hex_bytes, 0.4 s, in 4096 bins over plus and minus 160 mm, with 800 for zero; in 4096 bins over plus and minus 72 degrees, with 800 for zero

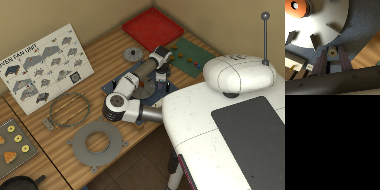R 92 1222 903, 0 100 0, 6 0 100, 28. Base. Camera 1311, 0 83 56, 100 0 0

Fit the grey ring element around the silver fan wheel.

80380451D800800800BF5800800800
